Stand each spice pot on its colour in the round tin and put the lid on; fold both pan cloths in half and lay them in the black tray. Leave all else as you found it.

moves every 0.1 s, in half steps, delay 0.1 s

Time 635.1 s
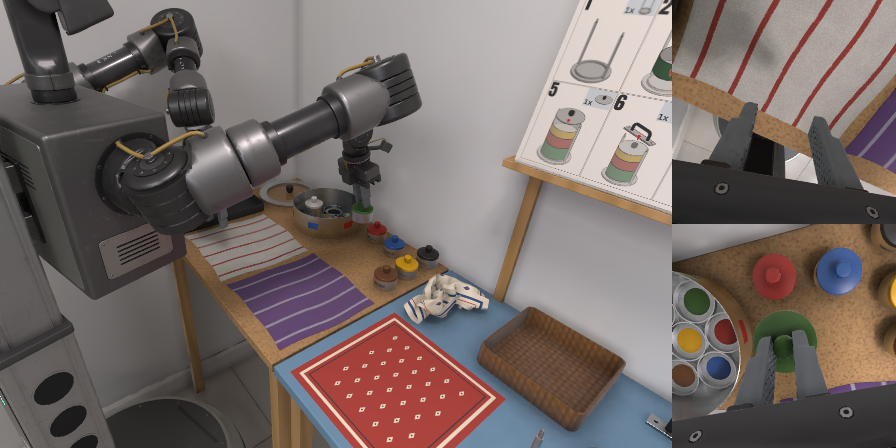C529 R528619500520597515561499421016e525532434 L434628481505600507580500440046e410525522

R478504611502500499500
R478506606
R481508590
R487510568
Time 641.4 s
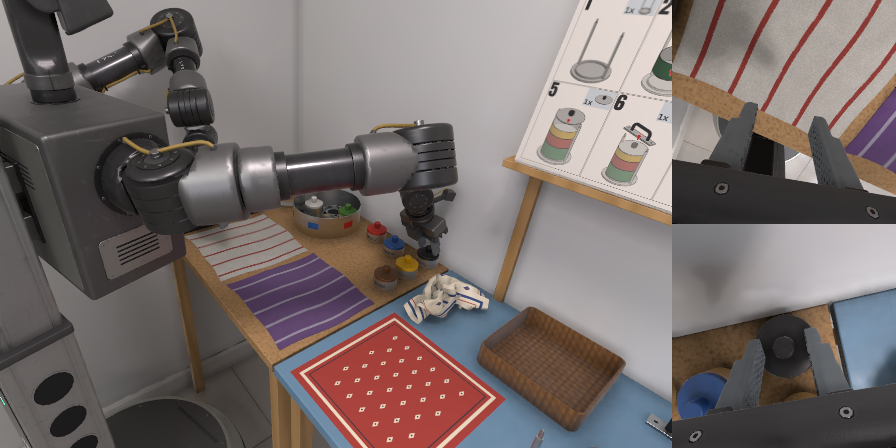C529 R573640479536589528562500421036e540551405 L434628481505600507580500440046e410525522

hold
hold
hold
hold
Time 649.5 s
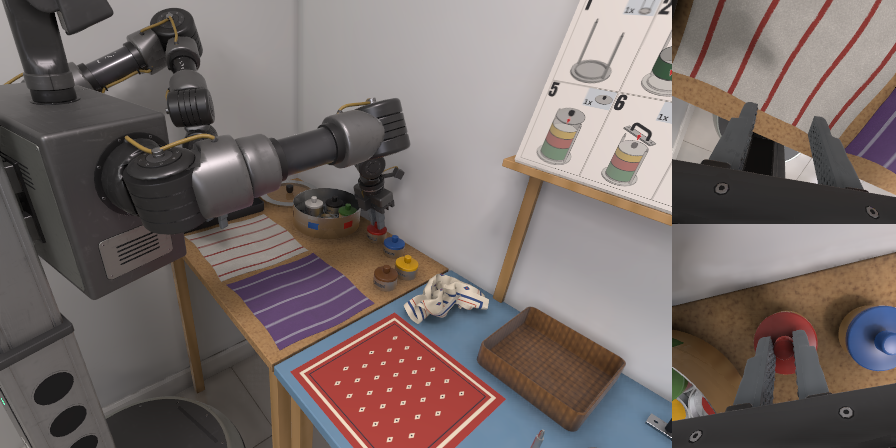C529 R542641509523596518561500421017e526551440 L434628481505600507580500440046e410525522

hold
R500496500
R497478499
R497456499
R495434497
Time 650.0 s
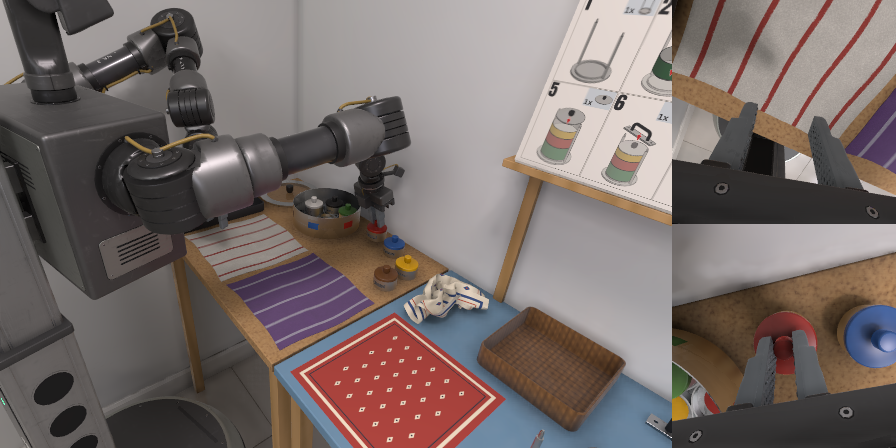C529 R541638508523596518561500421016e526550440 L434628481505600507580500440046e410525522

R493420498
R480418502
R463428510
R440458524
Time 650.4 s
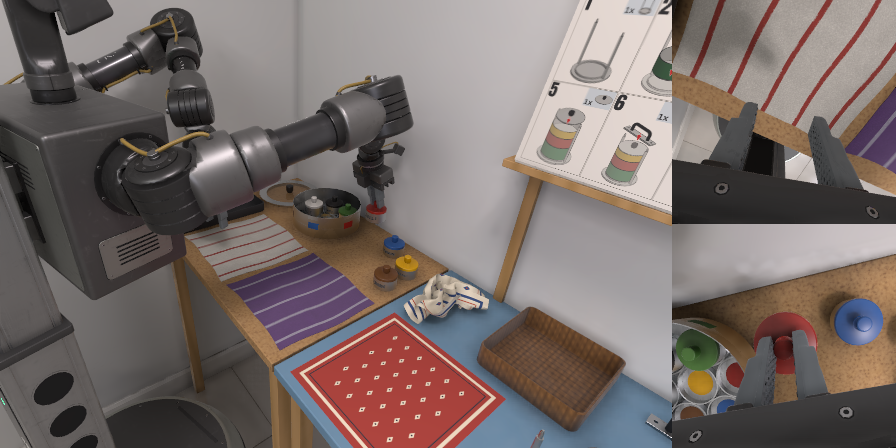C529 R539622509523596518561500421017e525541438 L434628481505600507580500440046e410525522

R421486535
R415506536e463494548
R420510533e461488547
R439510524e464484537
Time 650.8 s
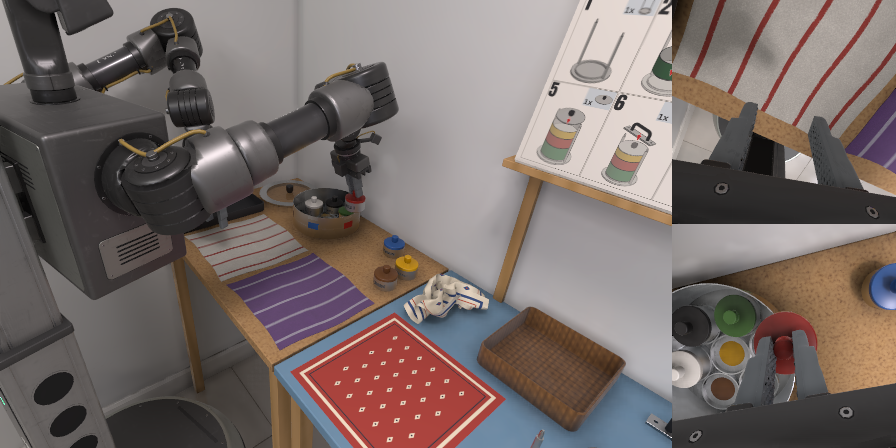C529 R522620515523596518561500421017e519537445 L434628481505600507580500440046e410525522

R458508514
R477504508
hold
R500500500
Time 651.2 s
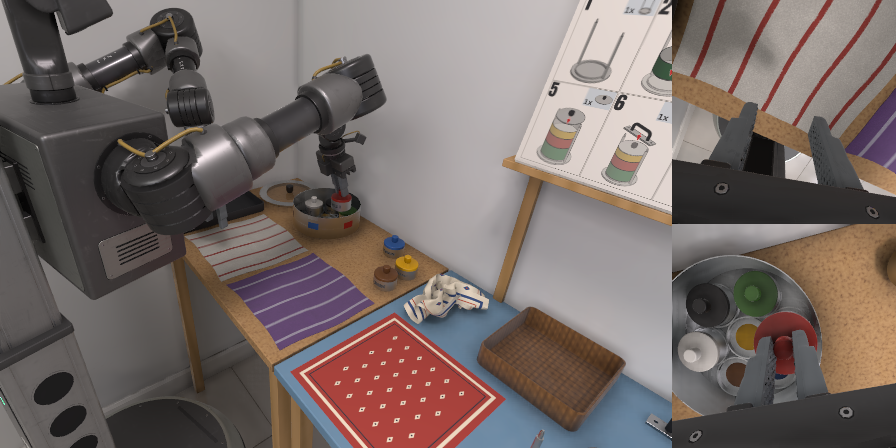C529 R515621518523596518561500421017e514535450 L434628481505600507580500440046e410525522

hold
R499504498
R499522498
R499542498
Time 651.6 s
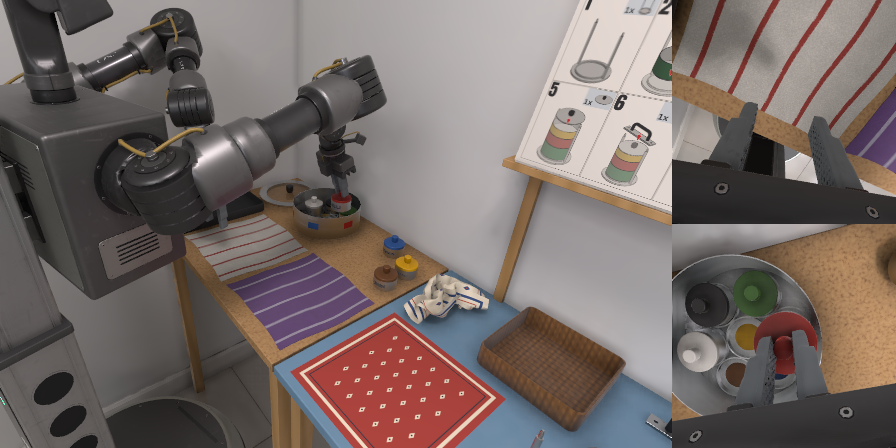C529 R515621518523596518561500421017e514535451 L434628481505600507580500440046e410525522

R502556499
R501558502
R500550500
R497538499
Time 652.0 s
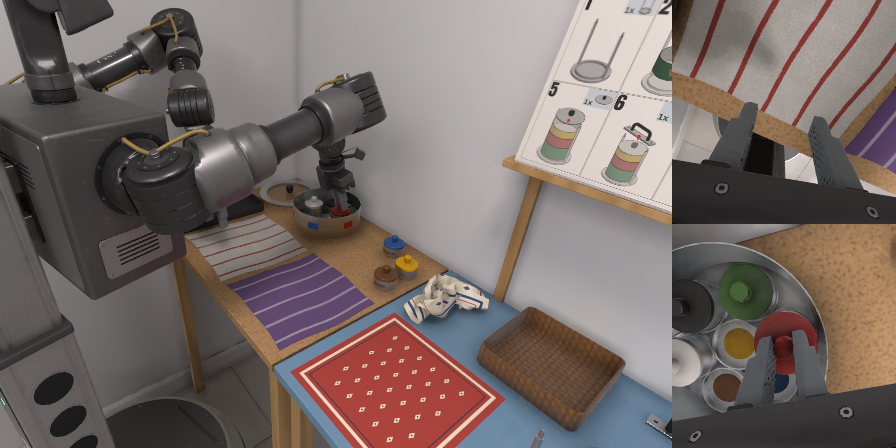C529 R515634518523596518561500421017e515542452 L434628481505600507580500440046e410525522

R499530498
R499526498
R500516500
hold
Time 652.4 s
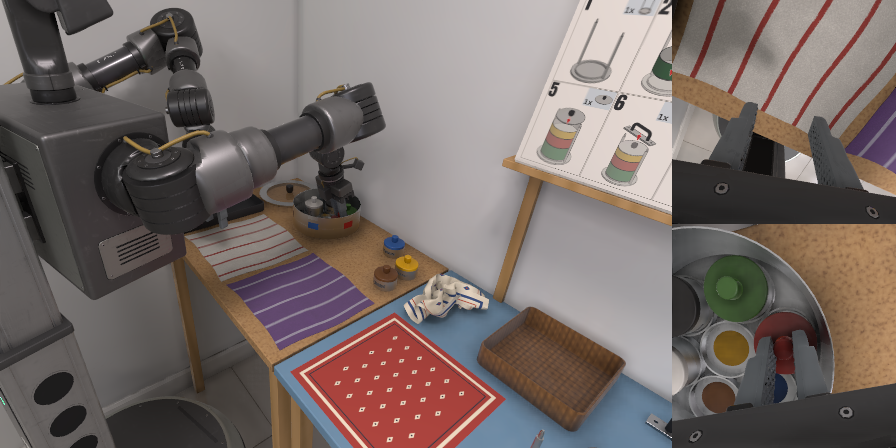C529 R515640518523596518561500421017e515547453 L434628481505600507580500440046e410525522

hold
R500502500500500500520
hold
hold
hold
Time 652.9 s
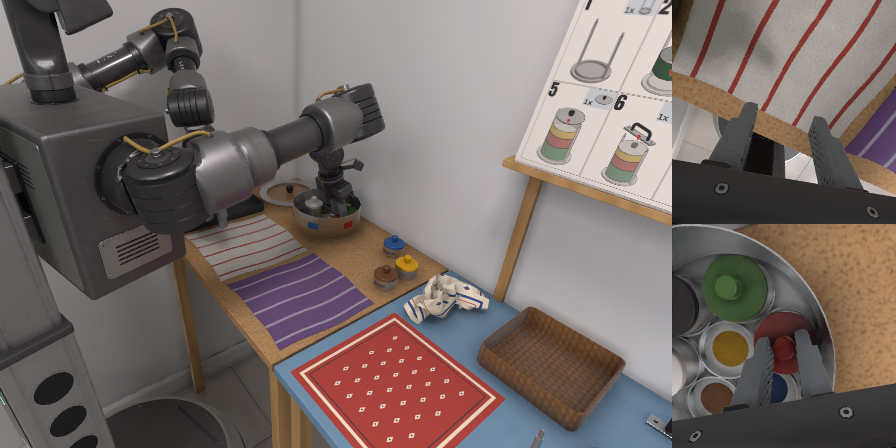C529 R515640518523596518561500421028e515548453 L434628481505600507580500440046e410525522

hold
hold
R497486499
R492466494
R496450480
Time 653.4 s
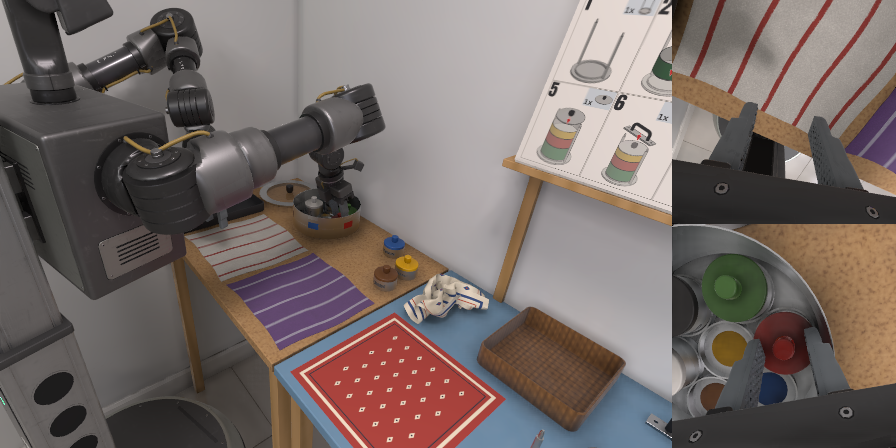C529 R515639518523596518561500421037e515547453 L434628481505600507580500440046e410525522

R512446458e521454461
R532460439499500503500
R553480426
R566498419
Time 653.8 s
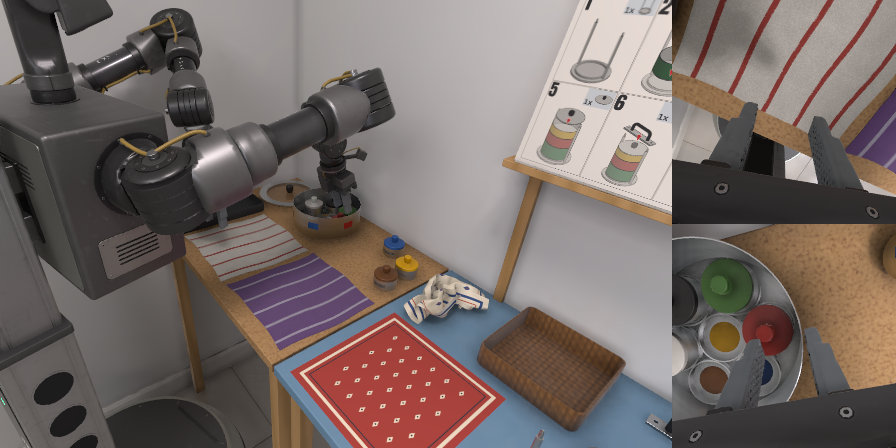C529 R517629510523596518561500421037e520539445 L434628481505600507580500440046e410525522

R569502416498500501500
R567500417
R565498417499500503500e537496414
R567500417
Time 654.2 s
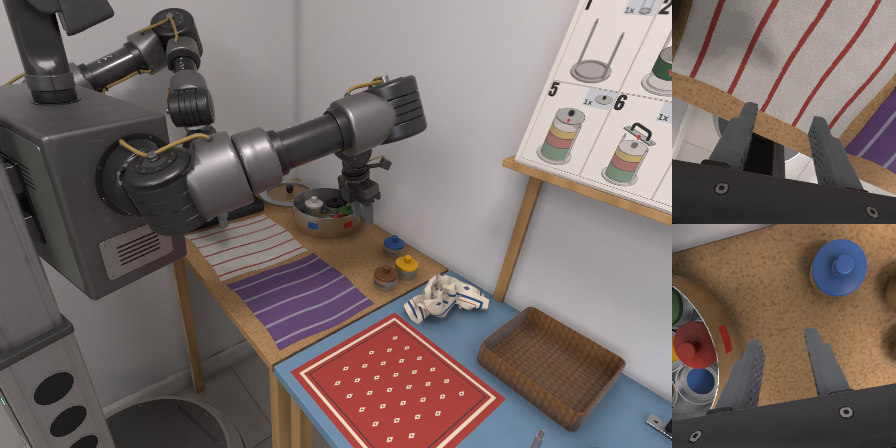C529 R531629493522596517561500421037e531539427 L434628481505600507580500440046e410525522

R568500419
R568502419498500501500
R563506422
R552508434498500501500
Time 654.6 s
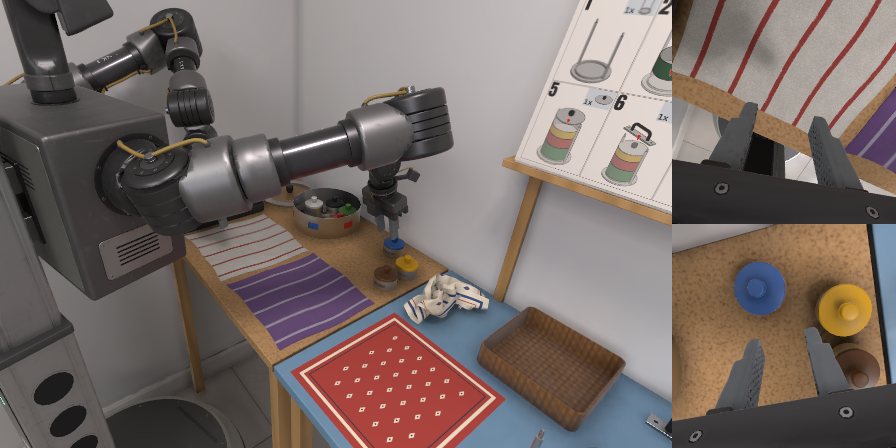C529 R545629476521596517562500421037e537540408 L434628481505600507580500440046e410525522

R539508451
R524508471
hold
hold
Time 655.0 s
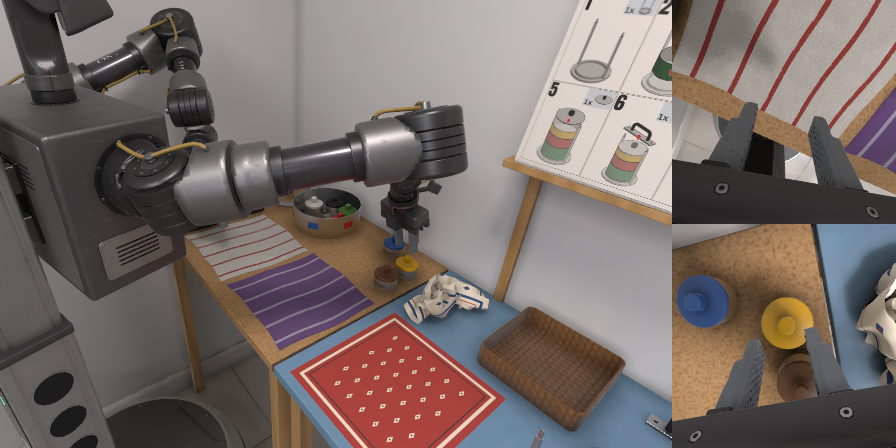C529 R554631465520597516562500421037e539542397 L434628481505600507580500440046e410525522

hold
hold
R503512503500502500500e500500506
R506526504
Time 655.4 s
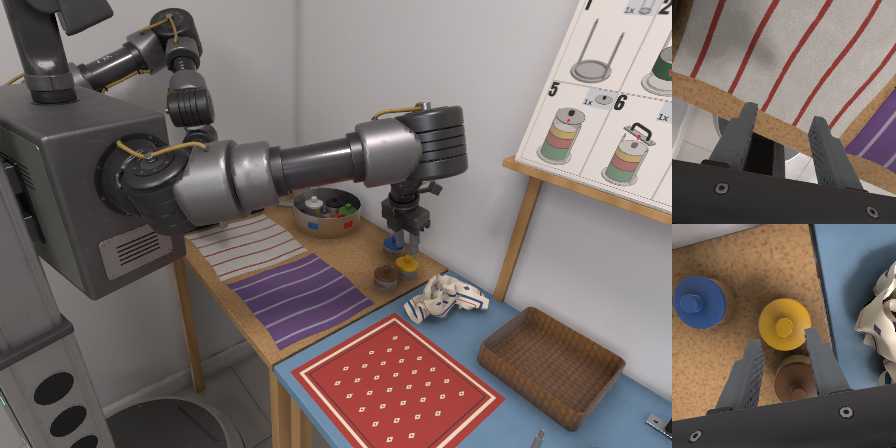C529 R554631465521597516562500421037e539543397 L434628481505600507580500440046e410525522

R506534506
R506534506e506534504
R506528504
R505524503
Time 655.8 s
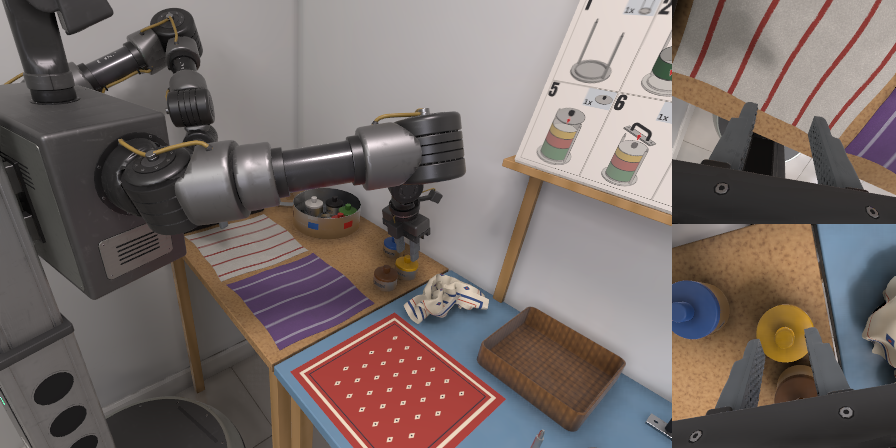C529 R556638466521597516561500421037e540546399 L434628481505600507580500440046e410525522

hold
R500504500
hold
hold
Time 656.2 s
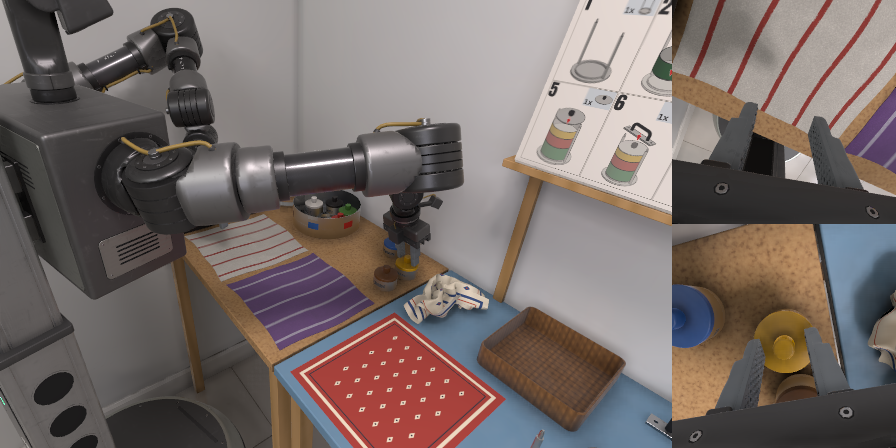C529 R557641466521597516561500421037e540549400 L434628481505600507580500440046e410525522

R500500500500500500464
hold
hold
hold
hold
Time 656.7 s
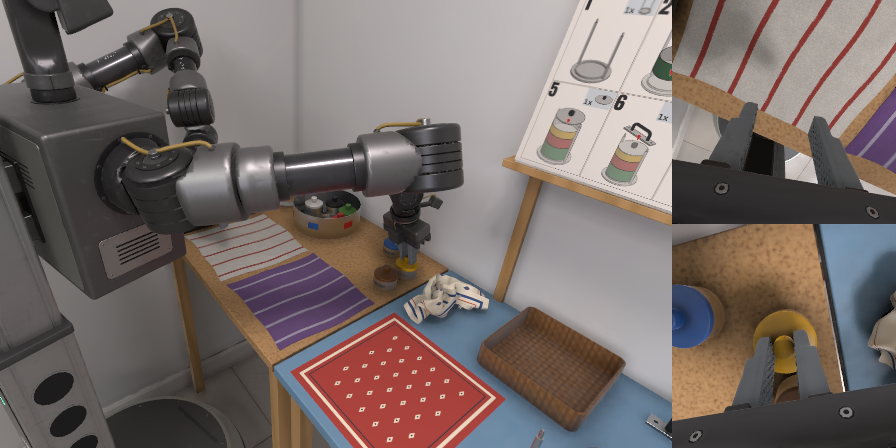C529 R557641466521597516561500421017e540549400 L434628481505600507580500440046e410525522

hold
R500496500
R498474501
R498448501
R498424501
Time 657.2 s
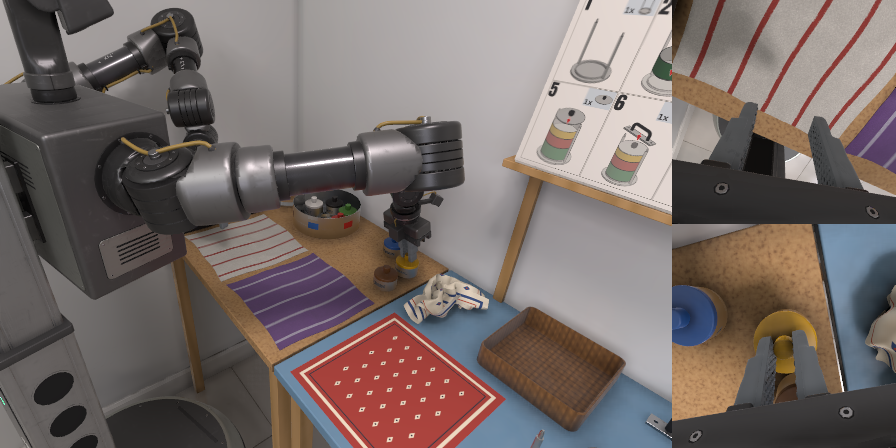C529 R557639466521597516561500421016e540548399 L434628481505600507580500440046e410525522

R497410503
R481418525
R461438549
R443466571
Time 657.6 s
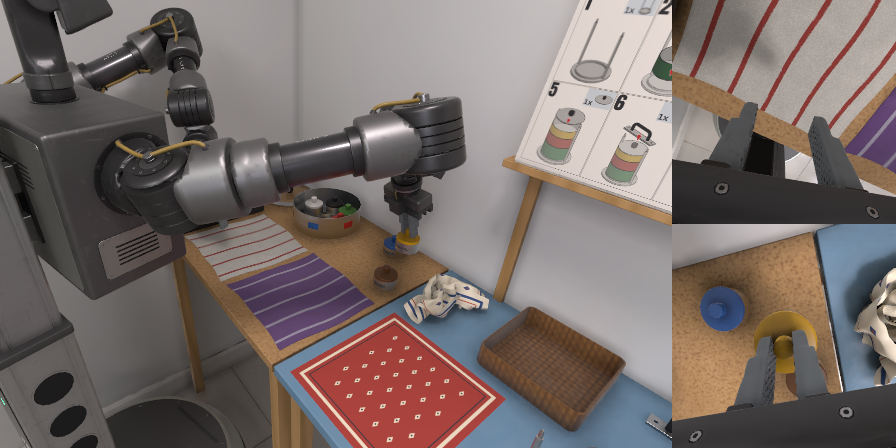C529 R554621469521597516561500421016e539540399 L434628480505600507580500440046e410525522

R433488583e476480588
R430500588e472486594
R430502588e467492593
R430500588e463496592
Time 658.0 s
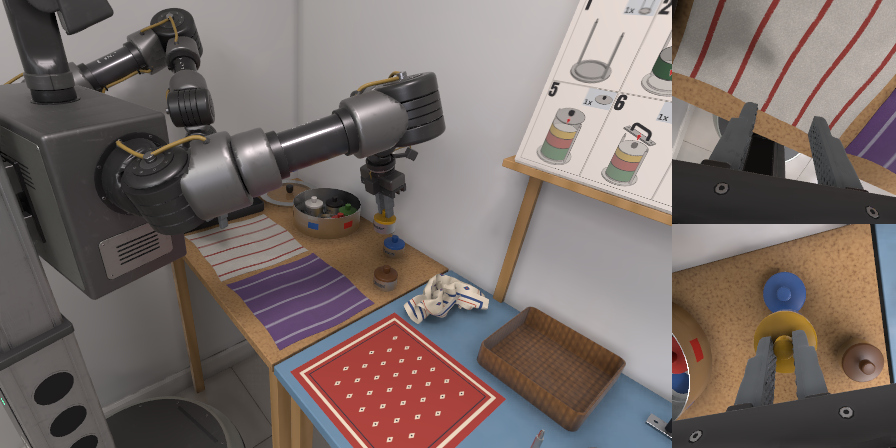C529 R540618487521597515561499421016e534535416 L434628481505600507580500440046e410525522

R430500586e457496592
R430500588e446484592
R430502586e441486589
R430500586e438494586
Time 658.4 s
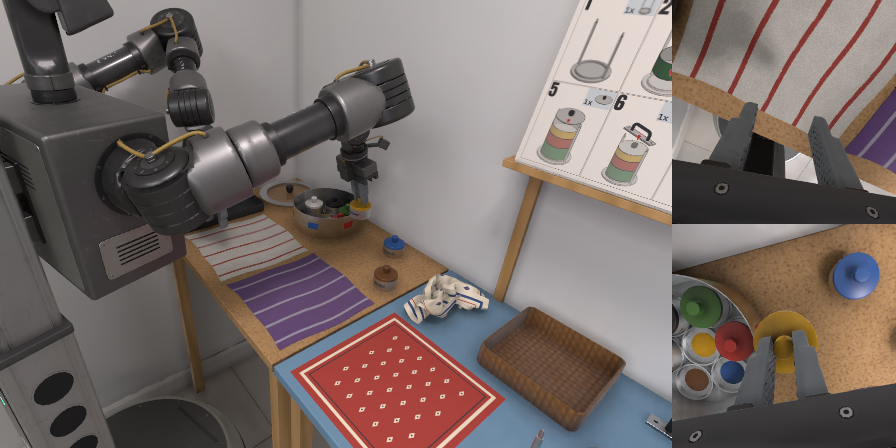C529 R526619505521597515561500421016e524534436 L434628481505600507580500440046e410525522

R431500586
R433504583
R435508578
R451508562
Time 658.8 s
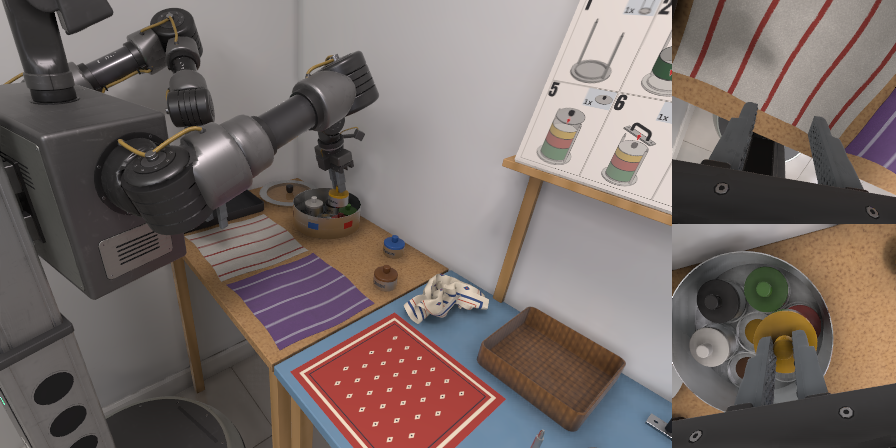C529 R511620523520597515561500421016e510534454 L434628481505600507580500440046e410525522

R466508543
R483504520
hold
hold
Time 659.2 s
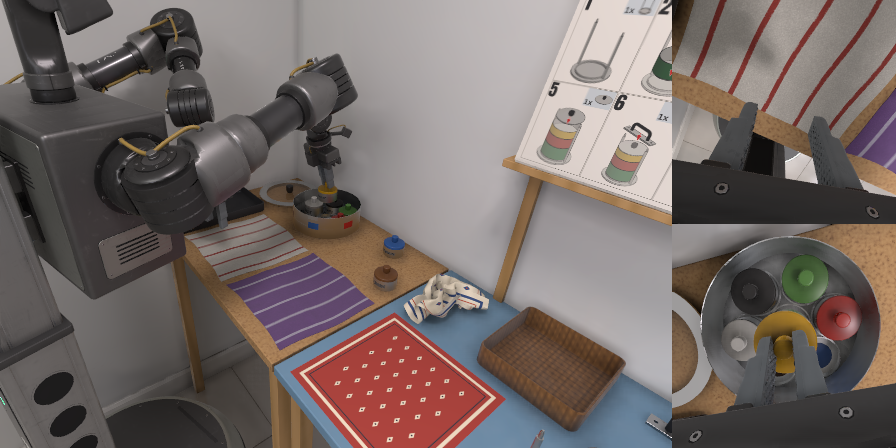C529 R505621531521597515561500421016e501537463 L434628481505600507580500440046e410525522

hold
R498522501
R497544499
R497558499
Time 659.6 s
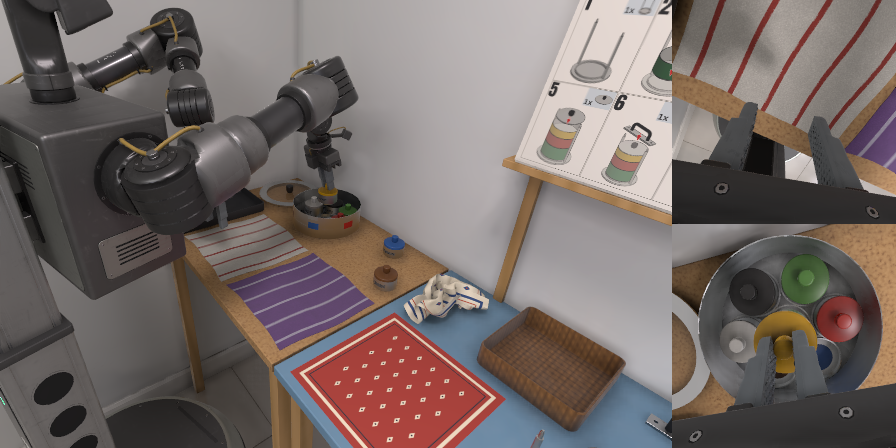C529 R505622531521597516561500421016e501538463 L434628481505600507580500440046e410524522

R499558498
R497552499501498502500
R500538500
R500530500
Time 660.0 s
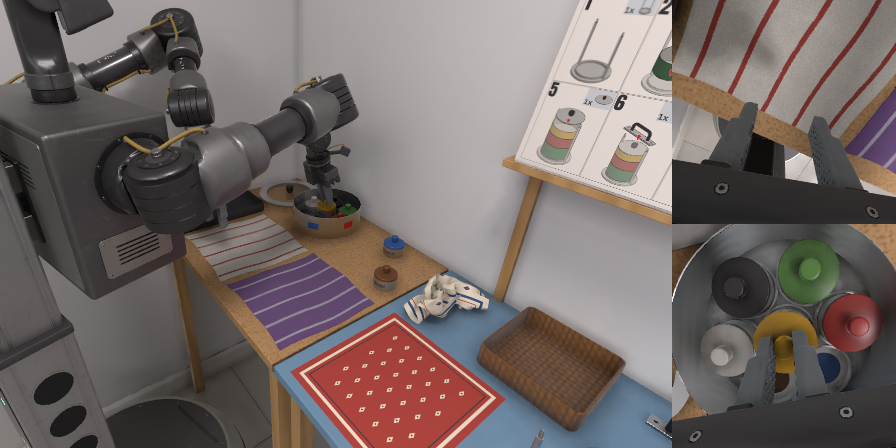C529 R505635531520597516562500421016e502546464 L434628481505600507580500440046e410525522

R499526498
R500516500
hold
hold
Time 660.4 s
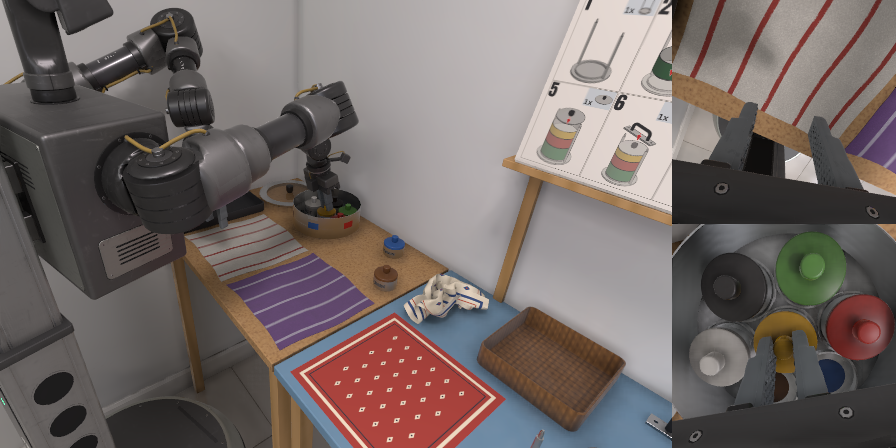C529 R505640531520597516562500421016e503550465 L434628481505600507580500440046e410525522

R497500499500500500520
hold
hold
R500500500
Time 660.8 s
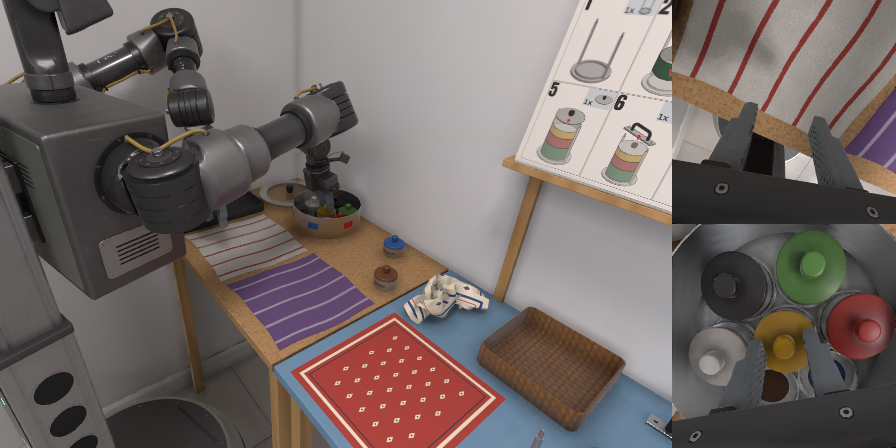C529 R504640531520597516562500421036e503550465 L434628481505600507580500440046e410525522

R500496500
R496476495
R496452487e506458487
R517446467
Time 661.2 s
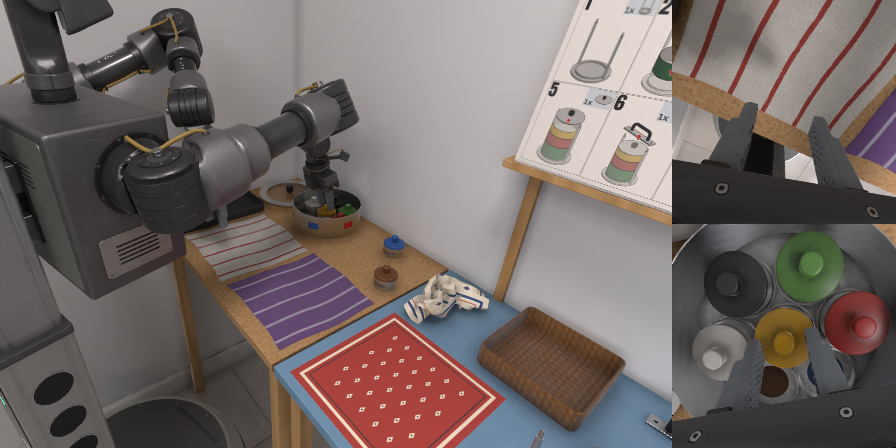C529 R504638531520597516562500421036e503549464 L434628481505600507580500440046e410525522

R544456448
R569474433
R583492426
R589500424
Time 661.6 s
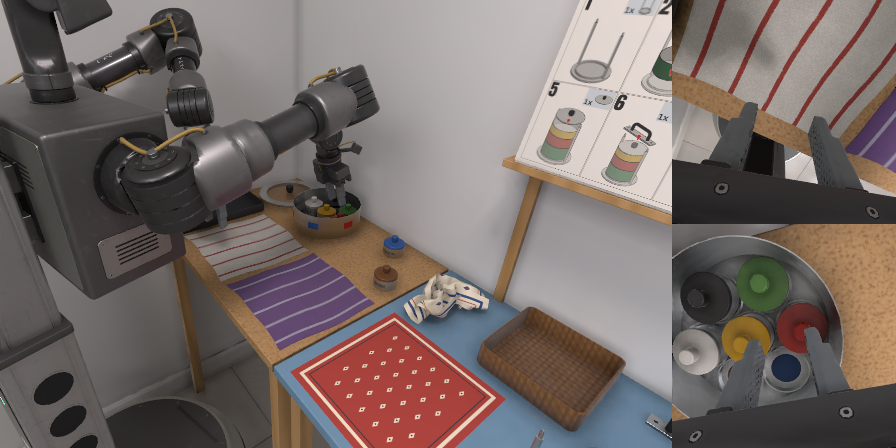C529 R512629521520597516562500421036e512540455 L434628481505600507580500440046e410525522

R587500425
R587500425
R585500426e545494424
R584504428
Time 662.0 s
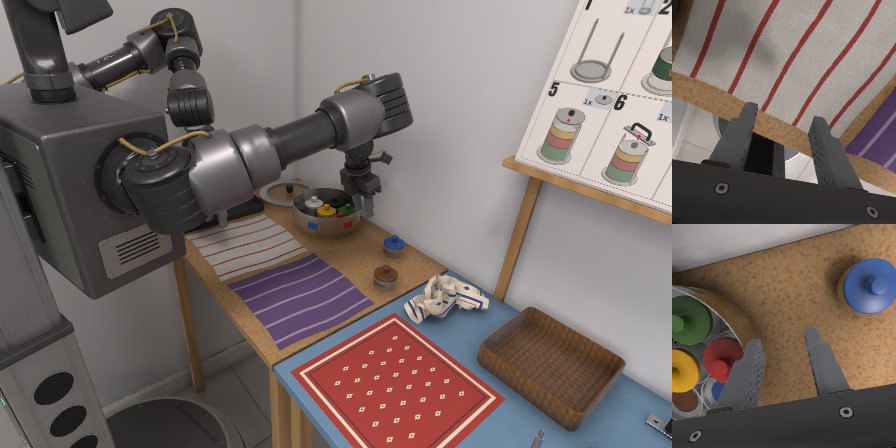C529 R533629503520597516562500421036e525540438 L434628481505600507580500440046e410525522

R579506434
R564510445
R542510463
R521506480
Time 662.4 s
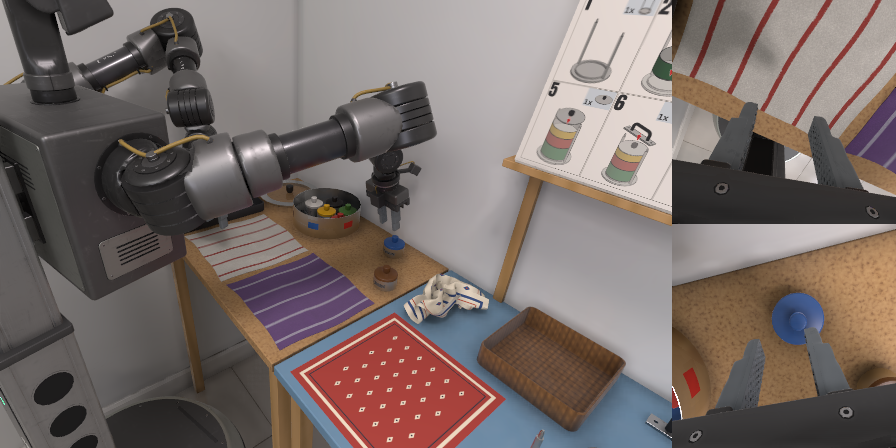C529 R548631490520597516562501421036e532540423 L434628481505600507580500440046e410525522

hold
R500500500
hold
R500502500
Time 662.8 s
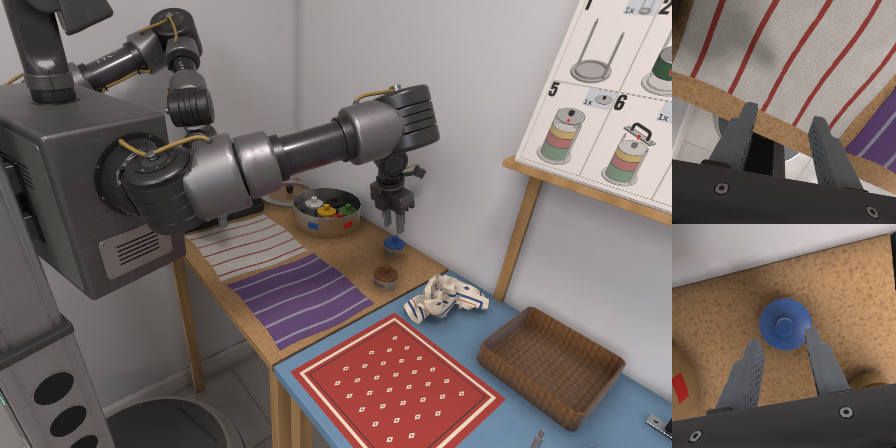C529 R549631489520597516562500421036e534541421 L434628481505600507580500440046e410525522

R503514503
R506526506
R506532506499500498500
R506532506
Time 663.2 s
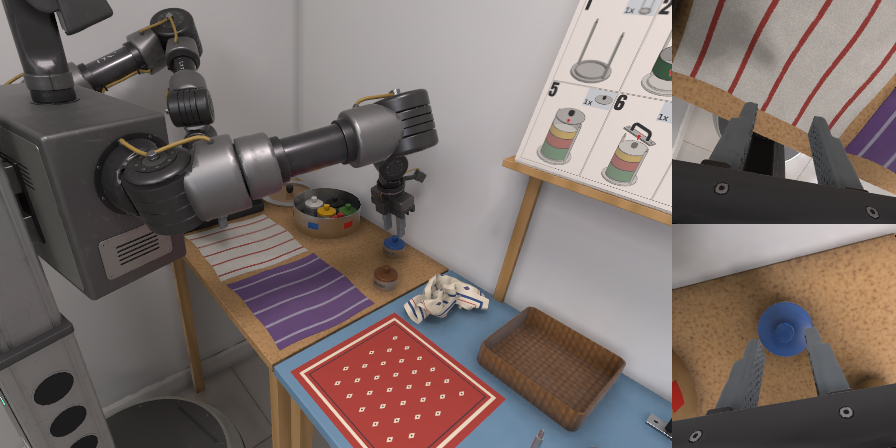C529 R550634489520597516561500421036e534543422 L434628481505600507580500440046e410525522

R506528504
R505524503
R503514501
hold
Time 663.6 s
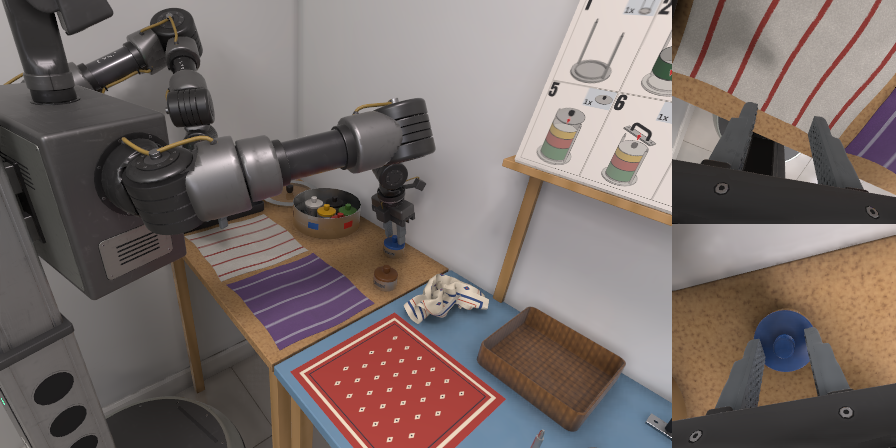C529 R552640490521597515561499421036e534547424 L434628481505600507580500440046e410525522

hold
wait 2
R500500500500502500464
hold
hold
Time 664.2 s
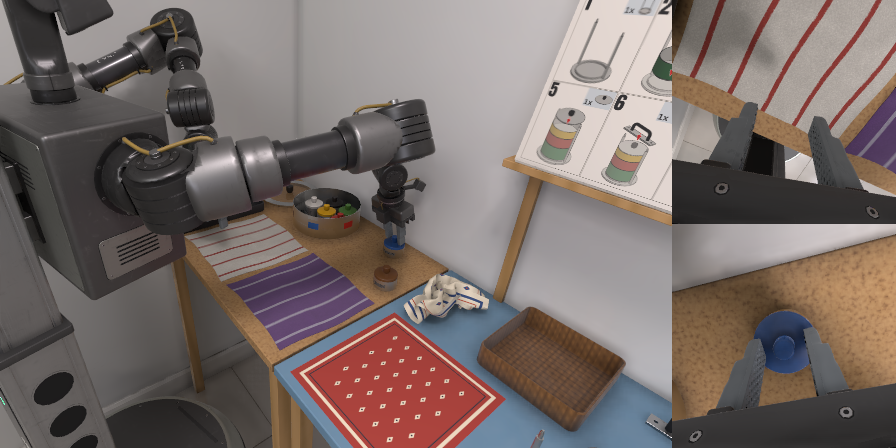C529 R552641490521597516561500421035e534548424 L434628481505600507580500440046e410525522

hold
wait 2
R500494500
R498474501
R498450501e497466491
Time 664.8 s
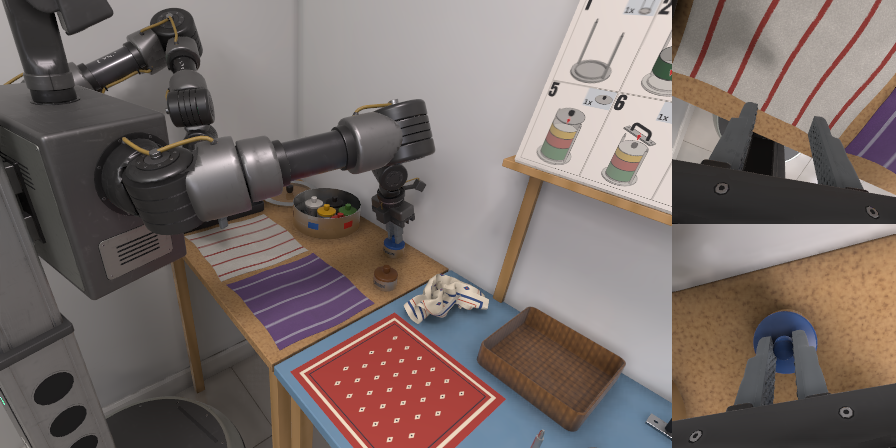C529 R552641490521597515561500421017e534547424 L434628481505600507580500440046e410525522

R497424499e494450487
R494410500500500500500e492446488
R470418512e485448501
R446438526
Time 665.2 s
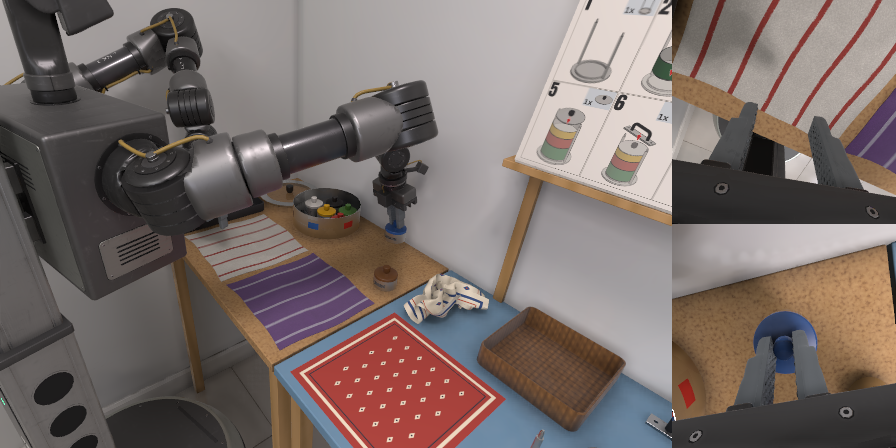C529 R551627490521596516561500421017e533539422 L434628481505600507580500440046e410525522

R422466538
R406490548
R399502550
R401502550
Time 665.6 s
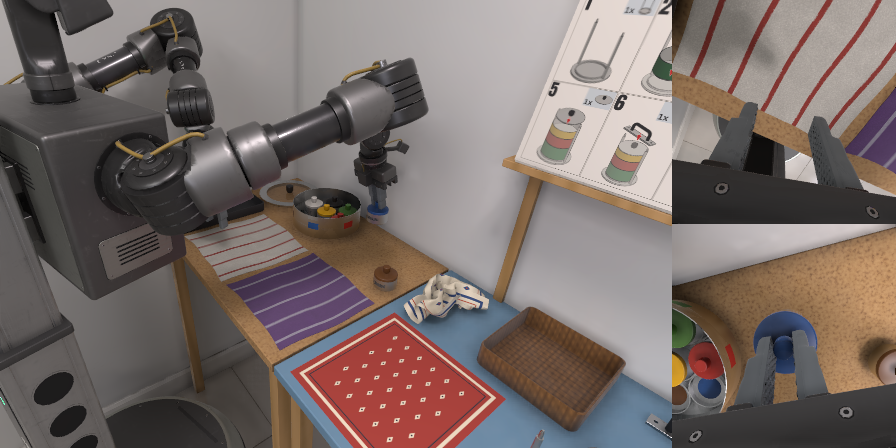C529 R536618498521596516561500421017e528533429 L434628481505600507580500440046e410525522

R400502548e456492565
R400502548
R402504547
R408508545
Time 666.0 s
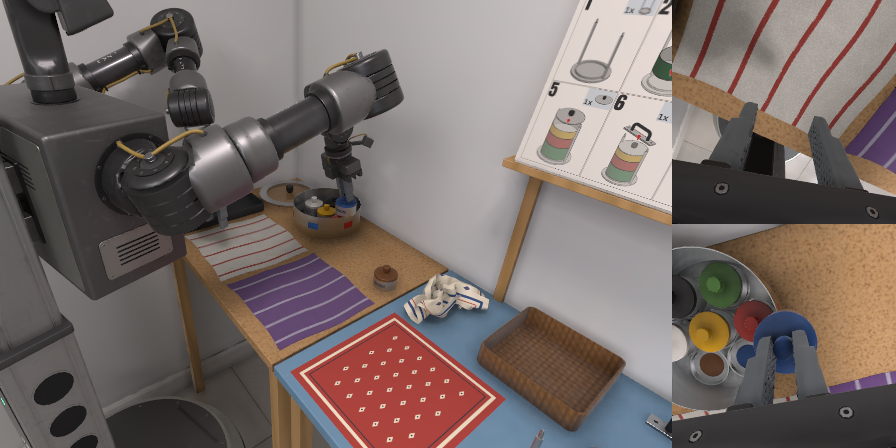C529 R515619508521596516561500421017e519532443 L434628481505600507580500440046e410525522

R429510534
R451508525
R476506510
R492502503
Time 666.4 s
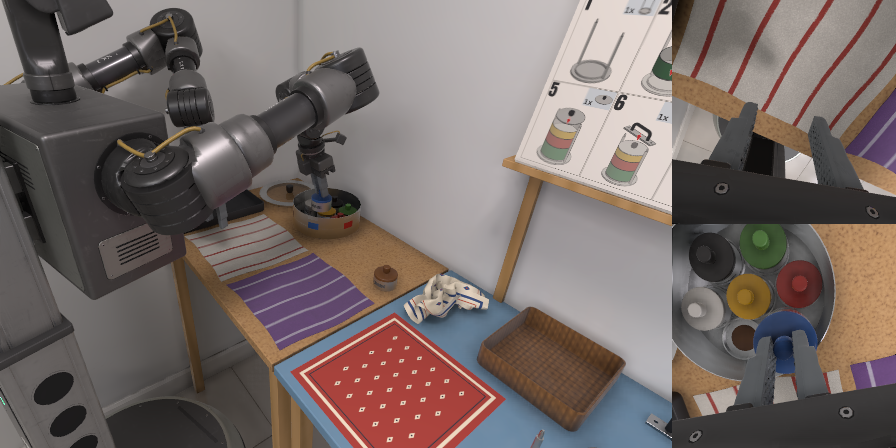C529 R500621516521597516561500421017e510533454 L434628481505600507580500440046e410525522

hold
hold
R499520498500498500500
R501542497
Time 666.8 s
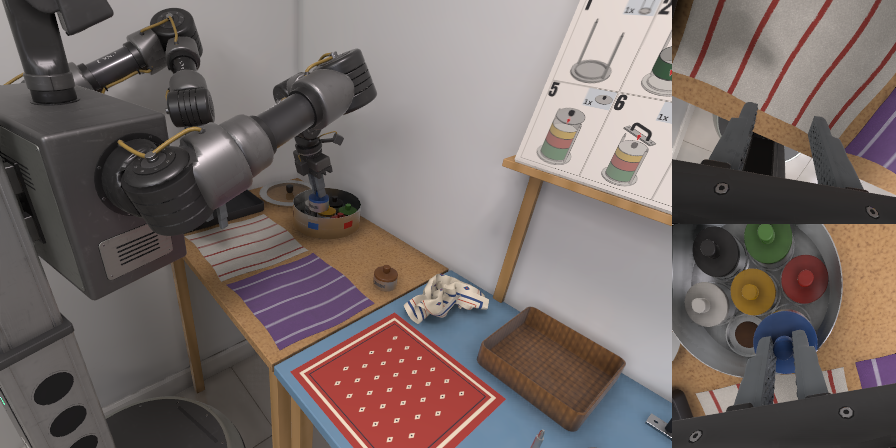C529 R499621516521597516561500421017e509533454 L434628481505600507580500440046e410525522

R501558497
R502560499
R500552500e499530511
R500536500
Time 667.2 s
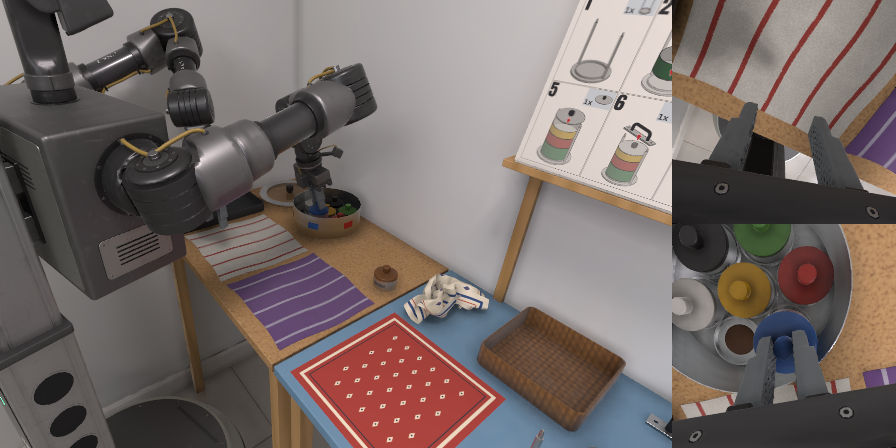C529 R499632516521597516562500421017e511541456 L434628481505600507580500440046e410525522

R498528501
R497524499
R499516498
hold
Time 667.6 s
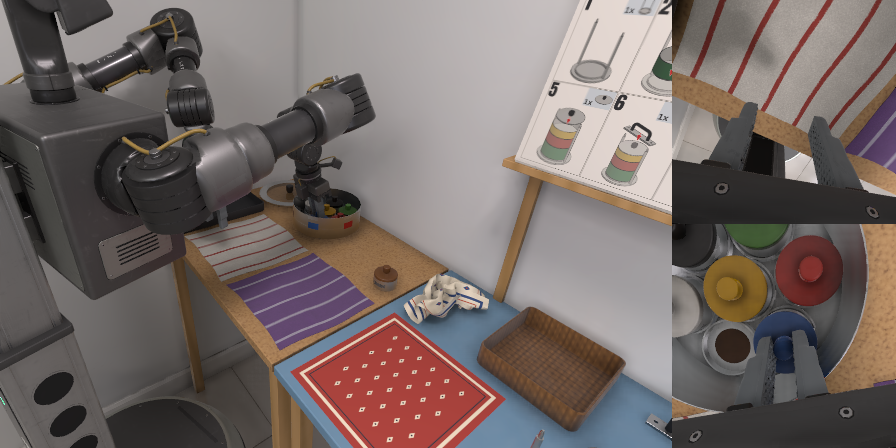C529 R499638516521597516562500421017e510545457 L434628481505600507580500440046e410525522

hold
hold
R500500500500500500519
hold
hold
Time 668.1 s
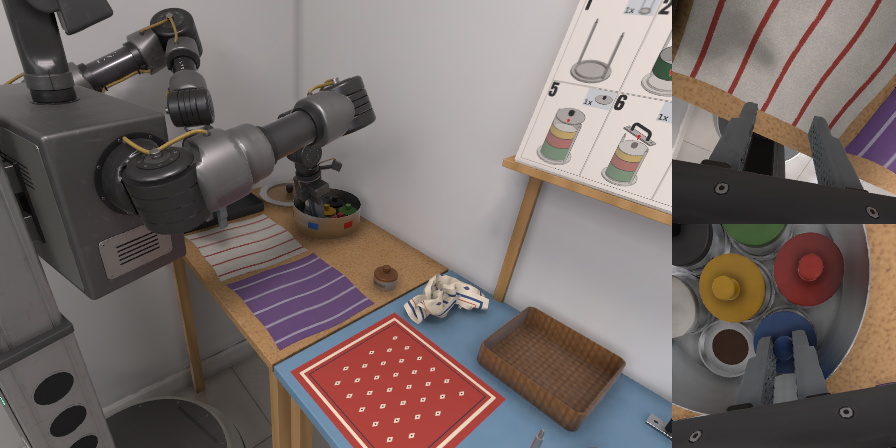C529 R499640516521597516562500421017e511545457 L434628481505600507580500440046e410525522

hold
hold
hold
R497488499
R492468494
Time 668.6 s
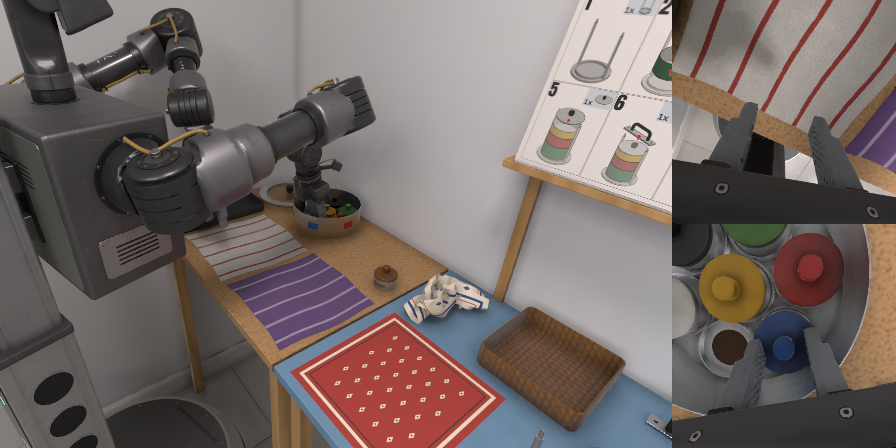C529 R499640516521597516562500421036e511546457 L434628481505600507580500440046e410525522

R496452482
R510448461
R529460442
R547480426
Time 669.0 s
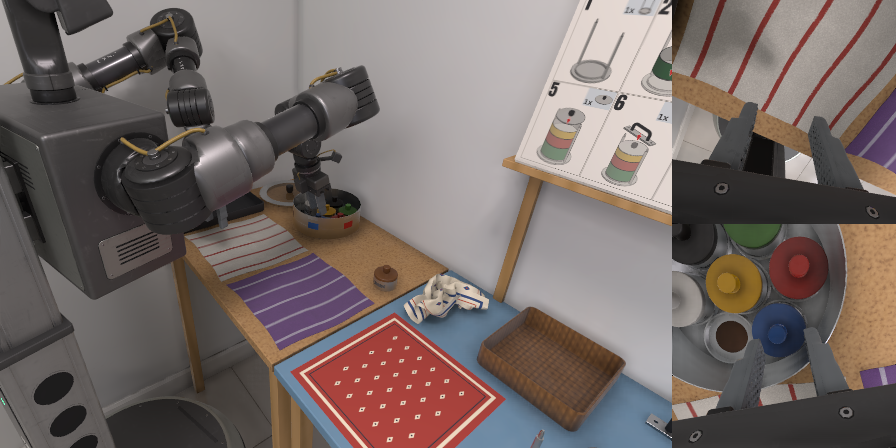C529 R499632512521596516562500421036e513540453 L434628481505600507580500440046e410525522

R557496418e557488422
R561500417e555490417
R561500417e552496414
R558500415e550502408
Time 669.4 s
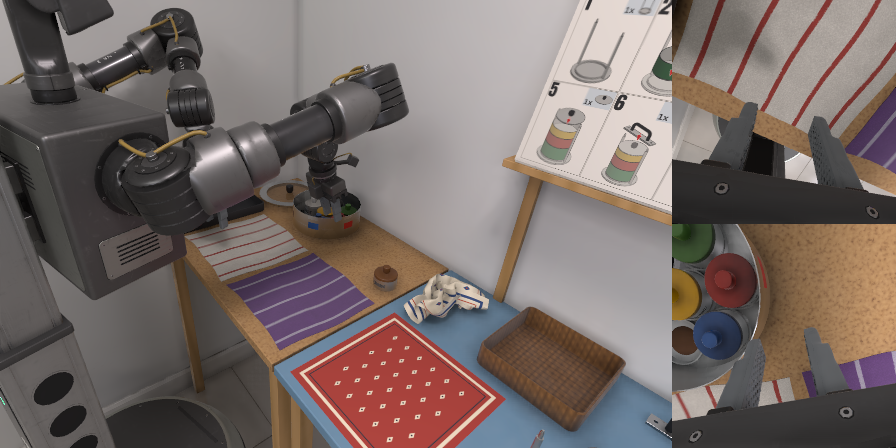C529 R510629495521596516562500421036e524536437 L434628481505600507580500440046e410525522

R558500415e545504405
R559500417e538504405
R561500417e533504401
R561500417e528508398
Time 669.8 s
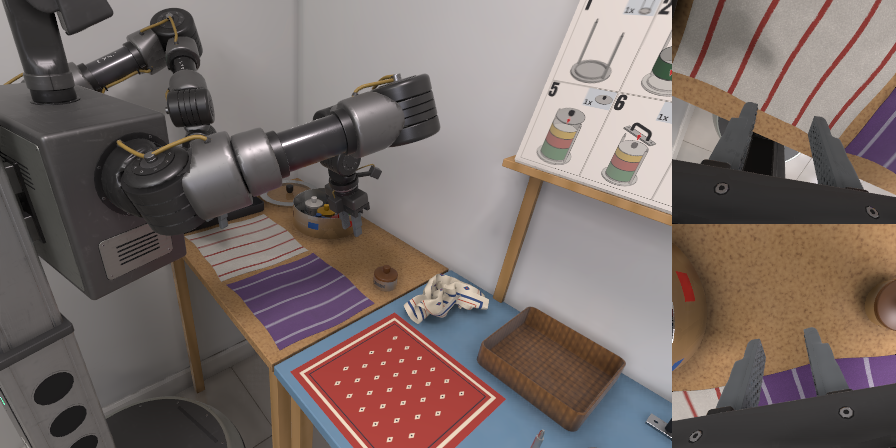C529 R523629477520597516562500421036e534537418 L434628481505600507580500440046e410525522

R558502420e522512400
R555506423
R546508434
R534510451
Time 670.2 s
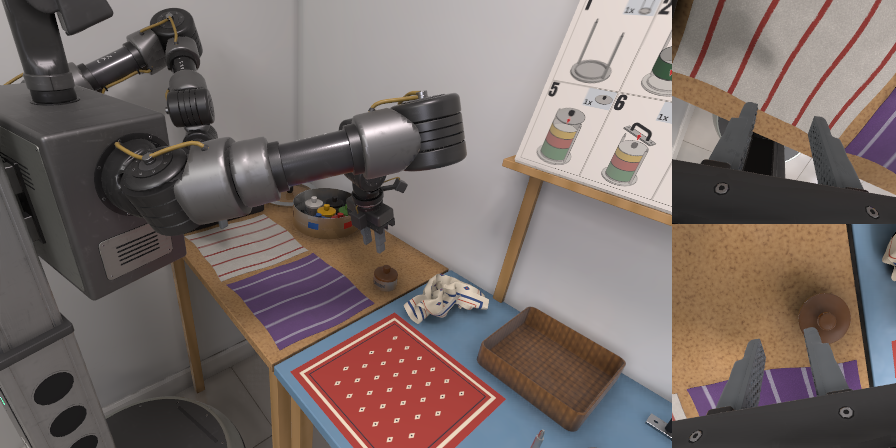C529 R535630460520597516562500421036e539540396 L434628481505600507580500440046e410525522

R520508472
hold
hold
R500500500
